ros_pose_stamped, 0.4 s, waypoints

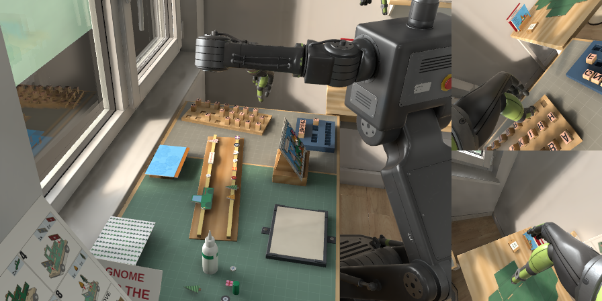R 448 -203 364, 0 0 -100, 100 0 0, 96, tips 15 -12 123, 21 106 124, 4 106 125, -13 107 122, -28 104 102. L 456 202 92, 1 0 -100, -59 80 -1, 15, tips 15 -25 124, 15 -68 125, 6 -43 74, -10 -41 66, -22 -39 60. Base. Camera -885 923 853, 77 -33 -55, -39 -92 1
right_pose: {position: {x: 0.4478, y: -0.2031, z: 0.3642}, orientation: {x: -0.707, y: -0.707, z: 0.000, w: 0.001}}
right_gripper: {position: 0.0960}
right_thumb: {thumb_x: 0.0149, thumb_y: -0.0120, thumb_z: 0.1231}
right_index: {index_x: 0.0211, index_y: 0.1056, index_z: 0.1242}
right_middle: {middle_x: 0.0039, middle_y: 0.1063, middle_z: 0.1253}
right_ring: {ring_x: -0.0126, ring_y: 0.1067, ring_z: 0.1216}
right_little: {little_x: -0.0282, little_y: 0.1044, little_z: 0.1022}
left_pose: {position: {x: 0.4557, y: 0.2019, z: 0.0923}, orientation: {x: -0.313, y: 0.950, z: -0.001, w: 0.005}}
left_gripper: {position: 0.0152}
left_thumb: {thumb_x: 0.0152, thumb_y: -0.0254, thumb_z: 0.1243}
left_index: {index_x: 0.0149, index_y: -0.0680, index_z: 0.1249}
left_middle: {middle_x: 0.0062, middle_y: -0.0433, middle_z: 0.0737}
left_ring: {ring_x: -0.0099, ring_y: -0.0407, ring_z: 0.0662}
left_little: {little_x: -0.0216, little_y: -0.0390, little_z: 0.0595}
base: {forward: 0.0000, left: 0.0000, turn_left: 0.000}

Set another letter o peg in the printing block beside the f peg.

right_pose: {position: {x: 0.4478, y: -0.2036, z: 0.3636}, orientation: {x: -0.707, y: -0.707, z: 0.000, w: 0.001}}
left_pose: {position: {x: 0.4751, y: 0.2229, z: 0.0588}, orientation: {x: -0.402, y: 0.916, z: -0.001, w: 0.002}}
left_gripper: {position: 0.0150}
left_thumb: {thumb_x: 0.0151, thumb_y: -0.0256, thumb_z: 0.1243}
left_index: {index_x: 0.0147, index_y: -0.0682, index_z: 0.1248}
left_middle: {middle_x: 0.0061, middle_y: -0.0434, middle_z: 0.0730}
left_ring: {ring_x: -0.0100, ring_y: -0.0407, ring_z: 0.0657}
left_little: {little_x: -0.0214, little_y: -0.0390, little_z: 0.0595}
base: {forward: 0.0001, left: 0.0000, turn_left: 0.000}
